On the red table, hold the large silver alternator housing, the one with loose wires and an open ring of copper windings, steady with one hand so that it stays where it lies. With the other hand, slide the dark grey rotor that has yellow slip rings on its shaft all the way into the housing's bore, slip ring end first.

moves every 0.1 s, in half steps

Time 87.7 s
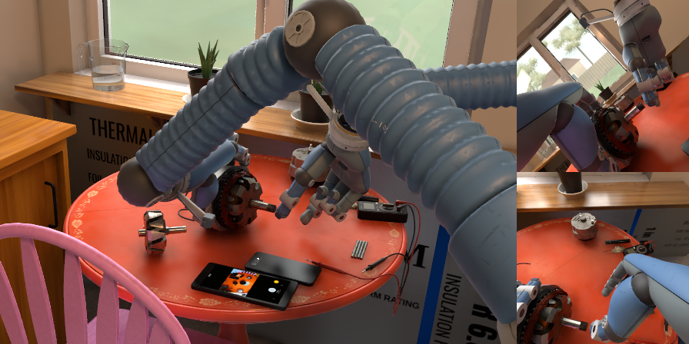C523 R528651554443582493558546567041t527529698i527621700m510570619r482565607e655568521 L487645563514577562459562433126t525496698i536338699m506350699r478351693e526541460

R455466459501500504500t500503499i500493499m500500499r500500499
R444468468502500506500t500501500i500497500m500500501r499500500
R440474489503500507500t500506499i500495499m500500499r500500499
R437482502t499501500i499501500m500500501r500500501
R447490514t500499500e439532456
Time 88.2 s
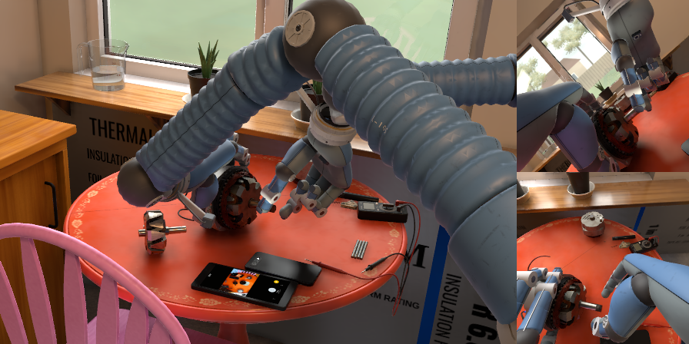C523 R516646550441580493557547567034t526533698i527617699m510570619r481565606e646567515 L487645563514577562459562433126t525496698i536338699m506350699r478351693e526541460

R461494516501502504500
R479496512t500499500
hold
R500498503503500503500
hold
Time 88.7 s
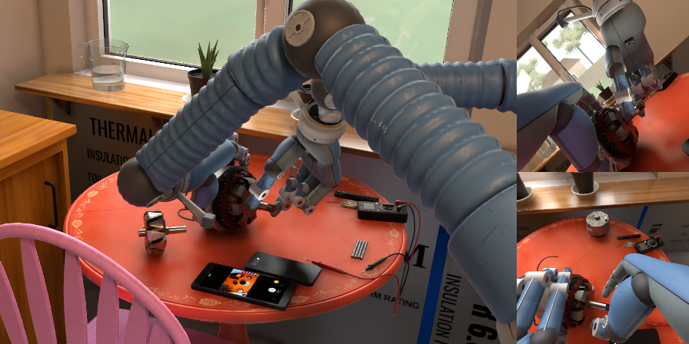C523 R512646552440580494557548567036t526532698i527618699m510570619r481565607e641569511 L487645563514577562459562433126t525496698i536338699m506350699r478351693e526540460

hold
hold
R504496499t500505500i500497500
R504494499t500506500i500496500
Rt500506500
Rt500505500i500496500
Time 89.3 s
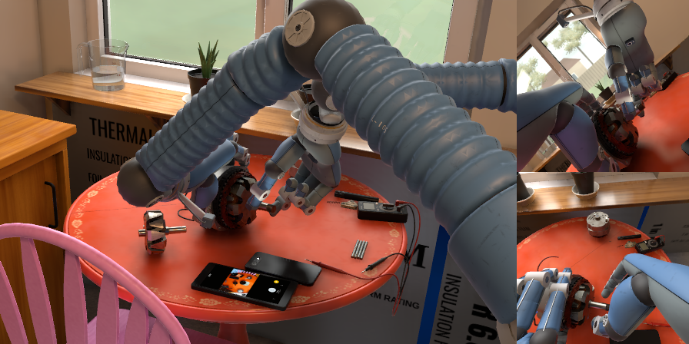C523 R512646552439579494557548567029t527537698i527616700m510570619r481565607e642569511 L487645563514577562459562433126t525496698i536338699m506350699r478351693e526541460

Rt500505500i500496500
Rt500504500i500496500
Rt500503500i500496500
Rt500503500i500496500
Rt500503500i500496500
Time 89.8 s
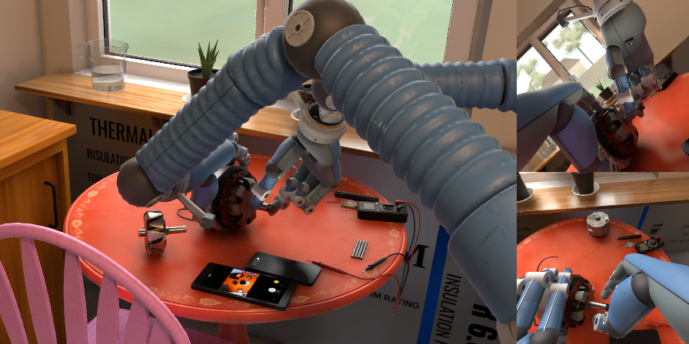C523 R512646552440579494557548567022t526543698i527611700m510570619r481565607e642569511 L487645563514577562459562433126t525496698i536338699m506350699r478351693e526541460

Rt500503500i500496500
Rt500503500i500496500
Rt500503500i501495500
Rt500503500i501495500
Rt499503500i500495500
